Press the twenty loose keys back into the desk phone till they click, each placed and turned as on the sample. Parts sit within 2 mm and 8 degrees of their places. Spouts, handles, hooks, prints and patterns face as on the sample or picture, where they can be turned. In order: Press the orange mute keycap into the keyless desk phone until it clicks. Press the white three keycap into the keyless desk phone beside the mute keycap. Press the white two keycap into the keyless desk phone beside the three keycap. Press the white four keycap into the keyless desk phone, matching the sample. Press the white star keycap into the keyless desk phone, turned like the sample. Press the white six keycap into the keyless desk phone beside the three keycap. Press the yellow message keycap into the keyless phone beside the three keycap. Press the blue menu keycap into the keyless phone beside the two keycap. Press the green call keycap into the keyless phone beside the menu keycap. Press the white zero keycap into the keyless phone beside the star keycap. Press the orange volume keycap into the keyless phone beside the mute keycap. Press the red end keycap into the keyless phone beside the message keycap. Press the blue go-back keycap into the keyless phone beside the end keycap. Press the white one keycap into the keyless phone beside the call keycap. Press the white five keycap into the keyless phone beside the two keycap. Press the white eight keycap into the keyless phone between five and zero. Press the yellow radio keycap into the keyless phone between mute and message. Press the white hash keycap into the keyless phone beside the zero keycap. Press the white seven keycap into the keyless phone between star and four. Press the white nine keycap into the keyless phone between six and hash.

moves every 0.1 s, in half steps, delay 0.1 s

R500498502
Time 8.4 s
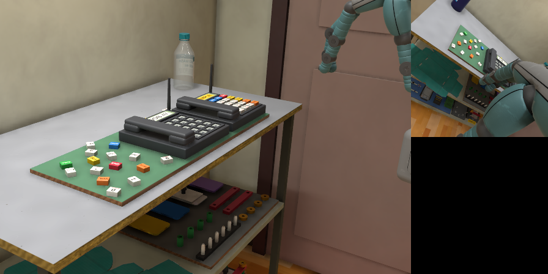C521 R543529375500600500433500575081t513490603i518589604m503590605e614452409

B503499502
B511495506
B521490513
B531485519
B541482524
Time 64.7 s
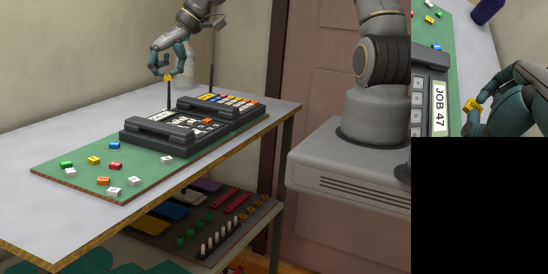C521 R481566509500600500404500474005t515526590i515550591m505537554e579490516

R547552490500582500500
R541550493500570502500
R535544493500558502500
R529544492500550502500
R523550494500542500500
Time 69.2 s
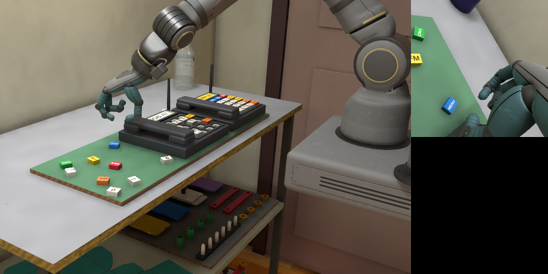C521 R459582477501600500401501515012t514522590i515557591m505537562e550497500

R494558496
R500548500
R500532502
R502516502
hold
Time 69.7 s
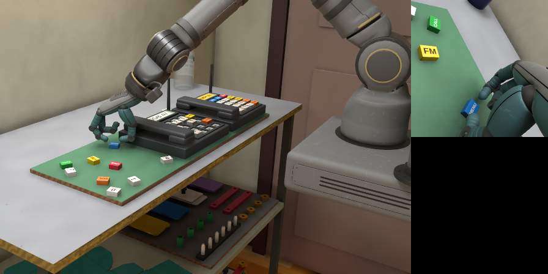C521 R457592475500600500401500512012t514522590i515557591m505537562e544502499

hold
R500500502
hold
hold
Rt501505500i500495500
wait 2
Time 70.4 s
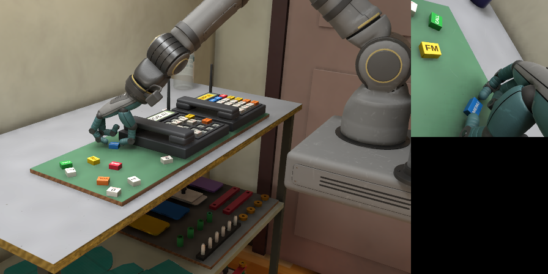C521 R457593475500600500401500512011t514523590i515556591m505537562e544502498

Rt500499500i500497500
Rt500500499i500498499m500500499
Rt500502498i501496498m500500498
R502496502m500500497
R502488502t501504499i501496499
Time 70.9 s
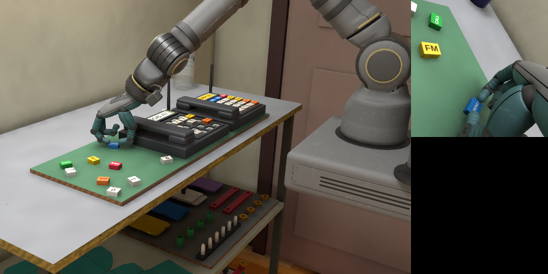C521 R457593475500600500401500512008t514524590i515553591m505537562e544502498

R502470502500504500500m500500497
R504448504500508500500t501505498i501495498
R511432509500524500500t501506498i501494498m500500497
R523428518500546500500
R532440525500566500500e530470474
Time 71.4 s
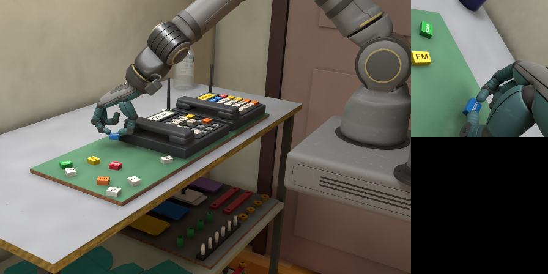C521 R458586476500600500401500517008t515524590i515552592m505537558e547499498

R540460531500582500500t500507497i500494497m500500498
R541478536500592500500
R543490538500596500500
R543496540500598500500m500500498
R545498540500600500500
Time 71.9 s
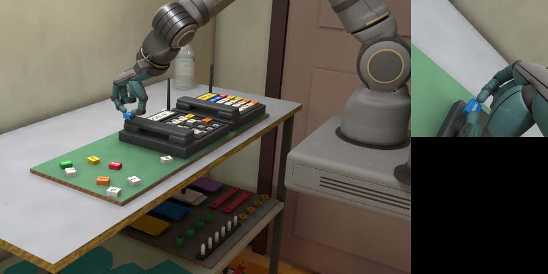C521 R465578481500600500425500566008t515524591i515552592m505537555e551495493

R545500538500600498500
R547500538502600498500
R547500538502598498500
R545498538502598500500
R545502538500596500500e471526508
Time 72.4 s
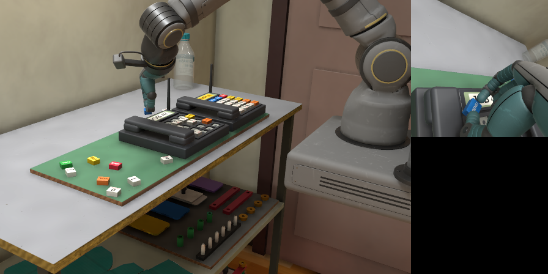C521 R474578489500600500484500599008t514524591i515552592m505537553e547498489

R543508536500594498500
R538520531500582498500
R530534525500564498500
R519538516500542500500
R511532511
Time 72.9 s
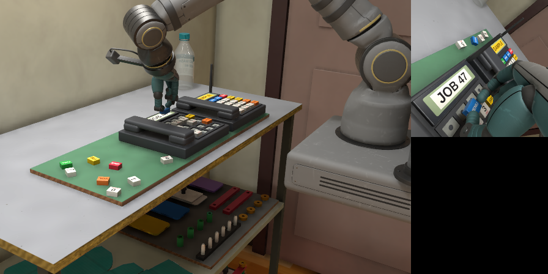C521 R482581496500600500544500590008t514524591i515552592m505537553e542503491

R505520506
R502510502
hold
hold
hold
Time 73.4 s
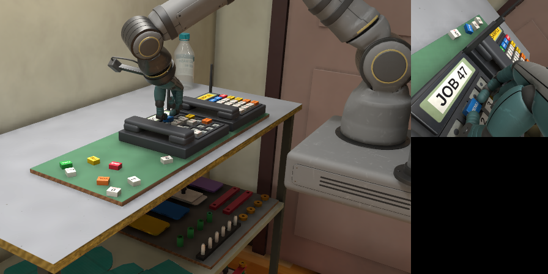C521 R483585497500600500553500585008t514524591i515552592m505537553e540505491

R500500502500496500500t501509496i502492495m500501500
R500502502500494500500t502515493i503486492
R500504502500494500500t502520489i504482488
R500508500
R500514500t502521488
R500520502i504482488
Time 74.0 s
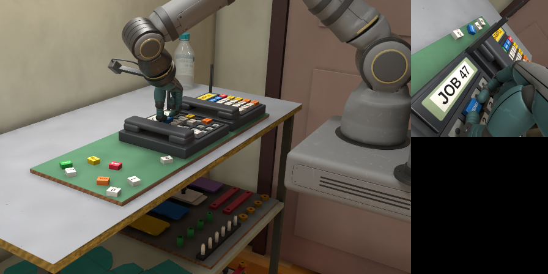C521 R483586497500600500550500586008t514524591i515552592m505538553e540505491

R500522502t503521488m500500499
R500526502
R500526502
hold
hold
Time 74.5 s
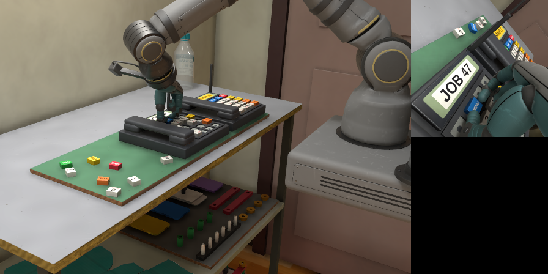C521 R483587496499600500550500587008t514525590i515553591m505538552e540505491

R500516504t502516493i503485493
R500506504t501505498i501494498
R498484502t500499500i500500501
R496464500500496498500t500498500i500501500
R485454487500484500500t500497500i500502500
R472458470500468500500t500497500i500505500m500499503
R450474450500448500500t500498501m500499506
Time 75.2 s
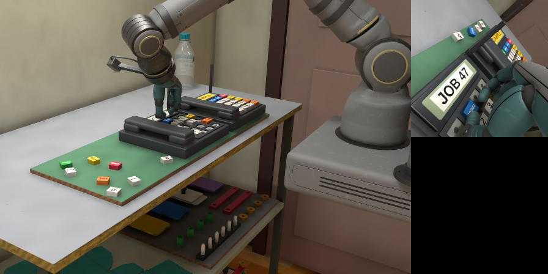C521 R482583496500600500548500588010t514523590i515554591m505538552e541504490

R434486430500432500500i499503501m500499507
R423494417500420500500t500499501m500499506
R417498413500414500500m500500504e482520474
R415500411500410500500m500500503e482522478
R415500411500410502500
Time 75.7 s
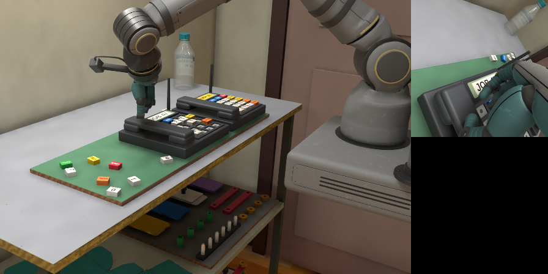C521 R470580482500600500504500600014t514521591i514558592m505536561e539506485

R415500409500410502500
R415500411500410502500
R415498409498408502500
R415498413498410502500
R422502419498418502500
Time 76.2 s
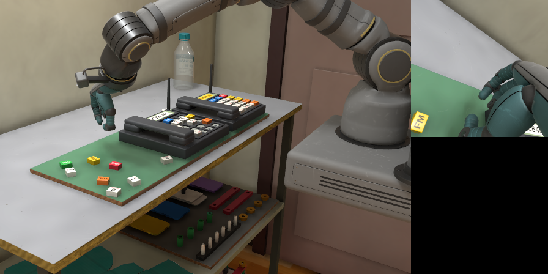C521 R452580464501600500445500583014t514521591i514558592m505536562e535511480

R433510432500430502500
R454528454500452502500
R472544472500470502500
R487558487
R496560496
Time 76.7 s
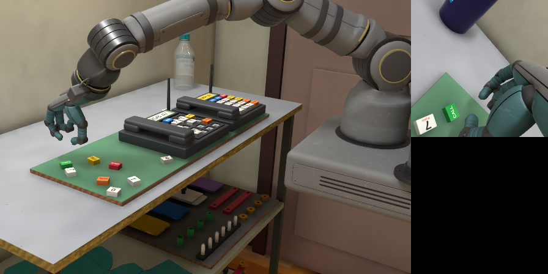C521 R440584451500600501414500551014t514521591i514558592m505536562e531519477

R500548500
R500532502
R500516502
hold
hold
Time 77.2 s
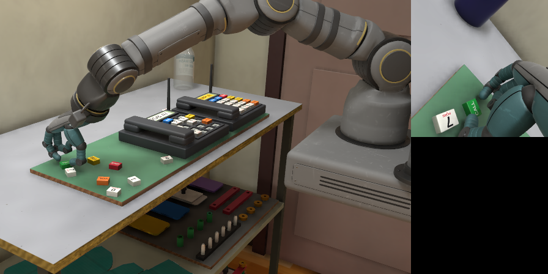C521 R440593450500600500413500549014t514521591i514558592m505536562e529523477

hold
hold
Rt501505500i501495500
hold
Rt500505500i500495500
Ri501495500
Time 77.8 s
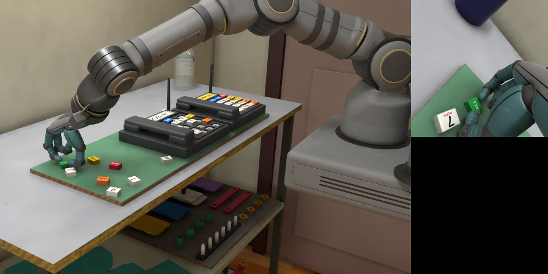C521 R440593450500600500413500549008t515524591i515554592m505536562e529523477

Ri501495500
Rt500498499i501498499
Rt500501498i500497498m500500499
Rt500504497i500496497m500500497
R502494502500496500500t501505498
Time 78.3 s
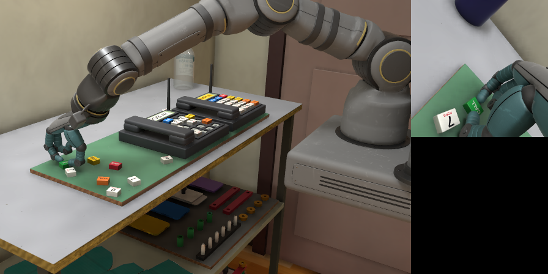C521 R440593450500600500413500549006t514524590i515550591m505536562e529523477

R506488504500492500500t501506498i501495498m500500497
R511470513498476500500m500500497e513464537
R520448522498454500500t501506498e527440564
R529432533500434500500m500500497e539426588
R537426539500418500500i500494498
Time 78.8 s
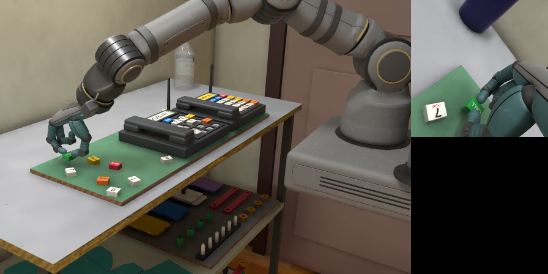C521 R441588452500600500406500535005t514526590i515550591m505537557e531518481

R543438542500408500500i501494498m500500497
R545458544500402500500
R545476544500402500500
R543488544498402500500t502507497m500501499e521546630
R540492545498402500500
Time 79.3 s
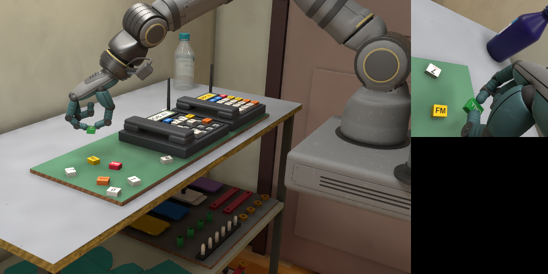C521 R450579460501600501404501472005t514526590i516549592m505537554e540508503

R540492547496400502500
R540492547496400502500
R542496546496400502500
R542498546498400500500
R542500546498400500500
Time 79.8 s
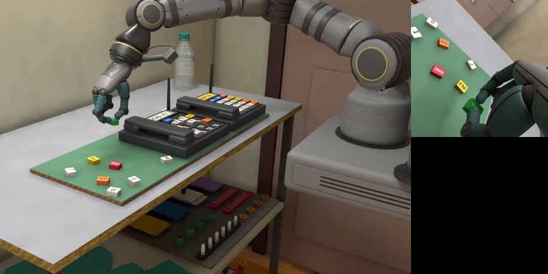C521 R458578469500600501444500417005t515526590i516549592m505537553e542524524

R544500546498400498500e476562496
R545500544498400498500e471550482
R545502544498400498500e466540469
R545502544498400498500
R545502544500400498500
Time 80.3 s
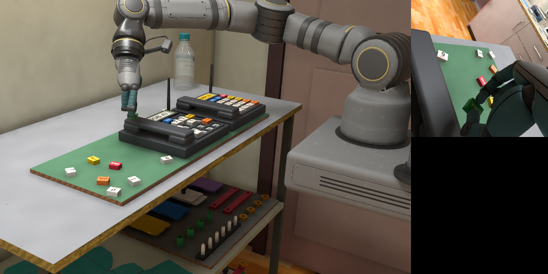C521 R467578478499600500509500400005t515526590i516549592m505538553e538535524

R547500544500400498500
R547500542500400498500
R545500542500402496500
R541504540502410496500e485484463
R533510533502426496500e492482473
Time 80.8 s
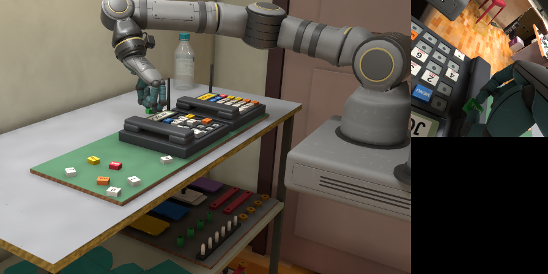C521 R475578487499600499570500429005t515526590i516549592m505538553e532537516

R526520524502446498500e497484488
R515532515500468498500e499492492
R507536509e498498496
R504532504
R502520502
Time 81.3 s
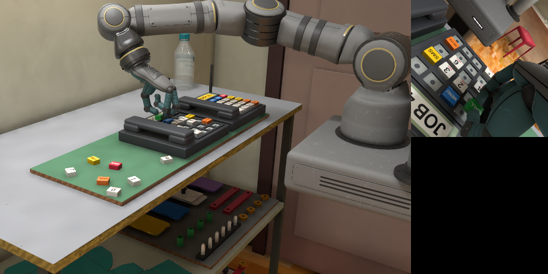C521 R479583491500600500588500453005t515526590i516549592m505538553e531534513

R502510500
hold
hold
hold
R500500502500498500500t502509496i501493496
R502502502500496500500t502515493i502487493
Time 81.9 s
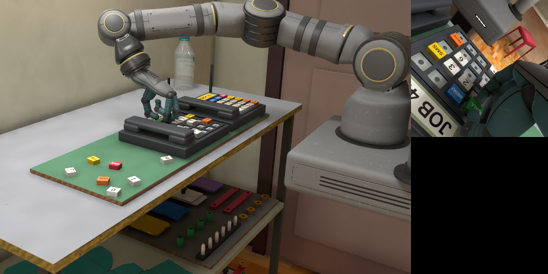C521 R479585490500600500589500453005t515526590i516549592m505538553e531535513

R502506502t503520489i503483488
R502510502
R500516502t504521488i504481487
R500520502
R500524502m500500499
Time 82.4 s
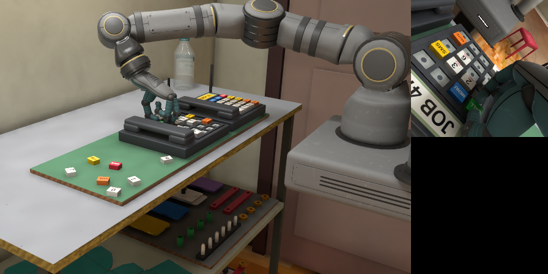C521 R479587491500600500589500455005t515526591i515549592m505538553e531535512

R500526502
R500526502t501520488
hold
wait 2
R500514504t500511496i502490495
R500504504t500499500i500499500
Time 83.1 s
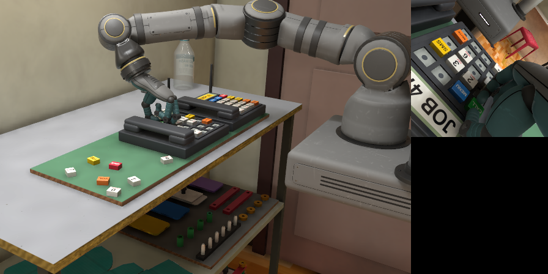C521 R479588490500600500589500455005t517526589i515549591m505537552e531536512

R500482502i500501500
R498458498500504500500t500498500i500501500
R494446475500516500500t500497500i500502500
R490450447500532500500t499499500i499504500m500500502
R481468410500554500500t499500501m500500505
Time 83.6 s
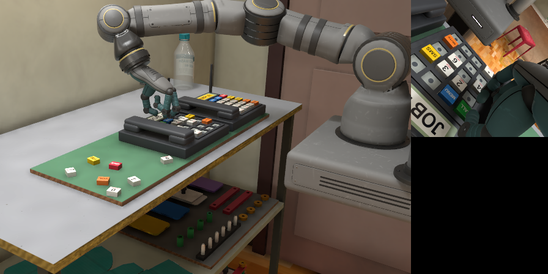C521 R479582489500600500587500451008t516524589i515551591m505537552e531534512

R476484382500572500500m500500506
R469492361500584500500t499500501m500500505e500492494
R468496351498590500500m500500505
R467496347498594500500i500501500m500499504
R467496347498596502500
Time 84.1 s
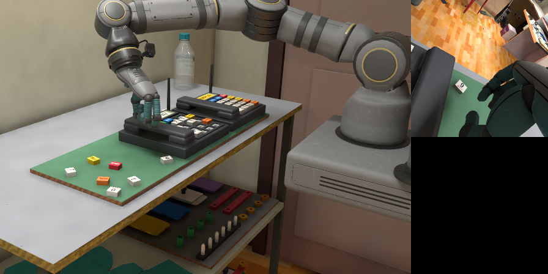C521 R473579464500600501552501414009t515524590i515554591m505537560e531531510

R467498345498596502500
R468500349498594502500
R471504361496584502500
R476512382496572502500
R483530416498552502500
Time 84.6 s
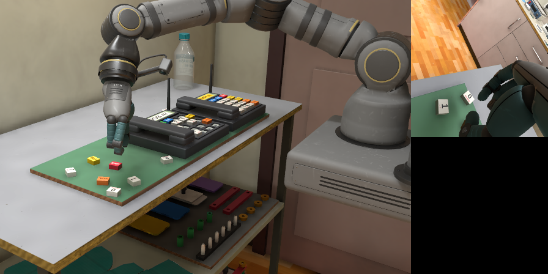C521 R467580434501600501491501400009t515524590i515555591m505536562e531524504

R490548451498532502500
R496560478
R499562494
R500548498
R500534502
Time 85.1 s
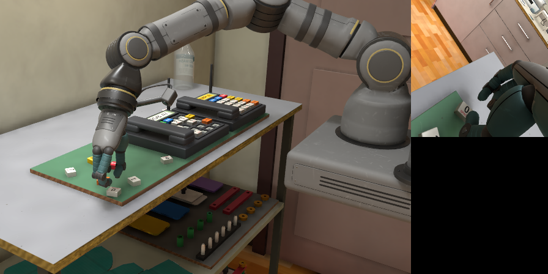C521 R465590425500600500473500404009t515524590i515555591m505536562e530524498

R500516502
hold
hold
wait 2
Rt500505500i501496501
hold
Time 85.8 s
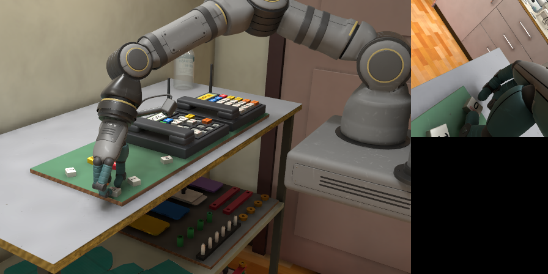C521 R465593425500600500473500404009t515524590i515555591m505536562e529526498

Ri500495500
Ri500495500
Rt500498499i500498499
Rt500501498i501497498m500500499
R502496504500502500500m500500498
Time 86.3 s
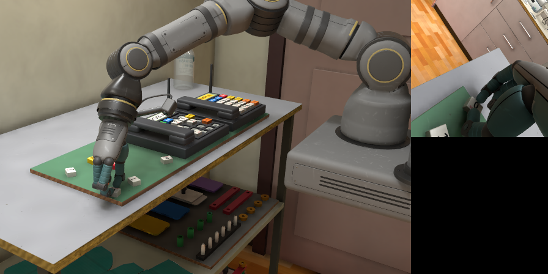C521 R465593425500600500473500404004t515527591i515551592m505536562e529526498

R505486510500508500500t500504499i500497499m500500497e507488513
R516468525500522500500i500496499
R530446549500542500500t500505498i500495498m500500497
R544432572500562500500t501506498i501494498
R555428589500576500500t501507497i501494497m500500497
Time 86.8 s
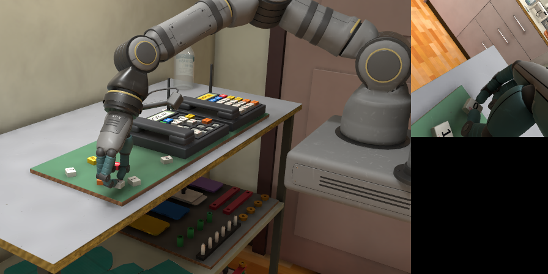C521 R467589428500600500463500407004t515526590i515550592m505536559e532520502

R562442599500584500500
R566464604500588498500i501493497m500500497
R565484608500590498500
R563494608500592498500
R563498608500592500500m500501498
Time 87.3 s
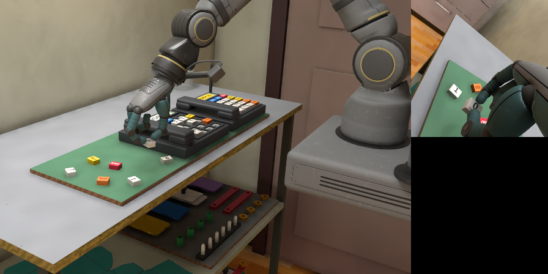C521 R479579447500600500419500441004t515527590i515550592m505536555e556493500

R564496606500592500500
R564492606500590500500
R562490603500590500500
R560496603500590502500
R558506601502588502500
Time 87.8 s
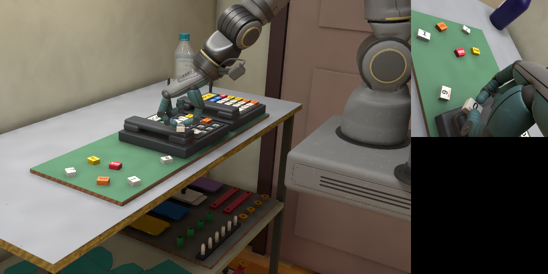C521 R492579468501600499400501501004t515527591i515550592m505537553e577483485

R551518590502578500500
R538532569502560500500
R524536546502538500500
R512532525502520500500
R505522510
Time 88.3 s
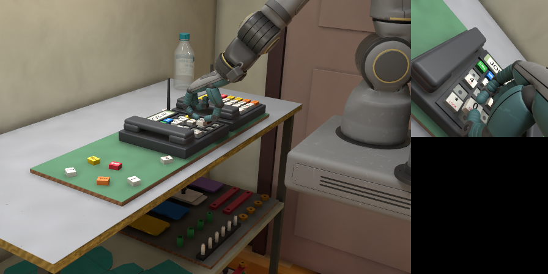C521 R501583484500600499413500549004t515527591i515550592m505537553e582482484

hold
hold
hold
hold
R498500502500502500500t501509496i502492495
R498502502500504500500t502515492i503486491m500500501
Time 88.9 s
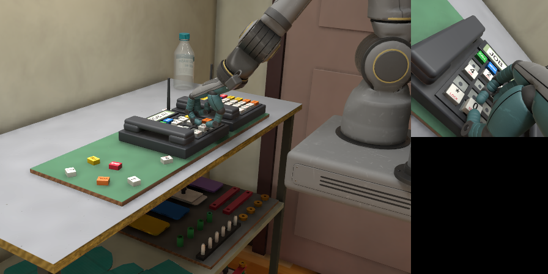C521 R502585486500600500414500552004t515527591i515550592m505537553e580482484

R498506500t502520488i504482487
R500510500
R500516500500502500500t503521488i504481487
R500520500m500500499
R500524502t503520488
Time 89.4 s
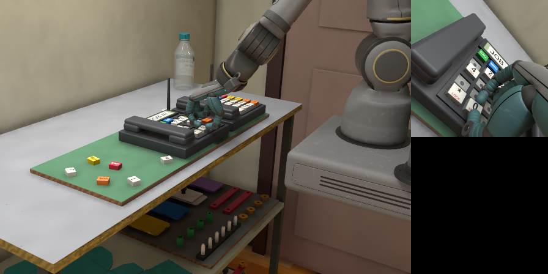C521 R501587486500600500415500553004t514527591i515550592m505537554e578483485

R500526502
R500524502
R500518500
hold
hold
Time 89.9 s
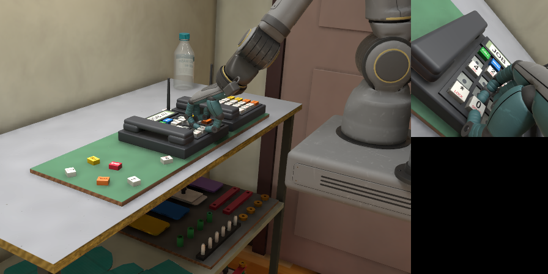C521 R501588486499600500416499554005t514526590i515550591m505537553e576483485

hold
R504520500
R504524502
hold
hold
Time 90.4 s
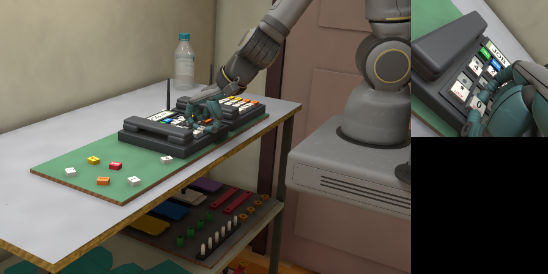C521 R501588486498600500416499554005t514526590i515550591m505537553e576483485

hold
hold
R504510500
R504498500
R504492500
R502488500
